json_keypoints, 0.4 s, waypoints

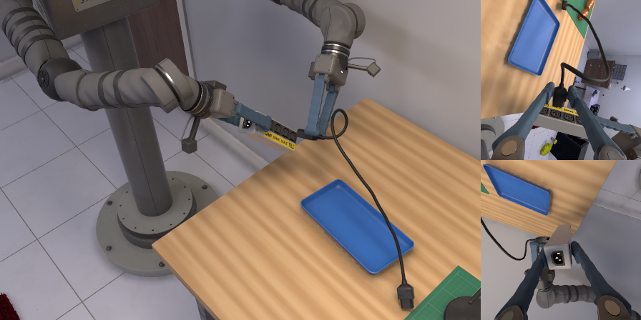R 696 77 232, 4 70 -71, -85 -35 -40, 44. L 763 196 190, 44 -63 -64, 19 -63 75, 29. Camera 1418 -371 986, -61 34 -71, 55 83 -7
{"right": {"points": [690.9, -6.7, 317.5, 723.4, 88.7, 244.9, 669.0, 66.1, 219.2]}, "left": {"points": [710.4, 272.3, 266.9, 768.0, 181.2, 208.8, 758.8, 211.7, 172.2]}}

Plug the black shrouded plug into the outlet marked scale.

{"right": {"points": [691.5, -7.0, 319.4, 719.8, 86.2, 244.0, 671.5, 69.1, 224.7]}, "left": {"points": [697.5, 265.8, 264.0, 750.2, 180.1, 197.9, 748.5, 193.0, 182.8]}}
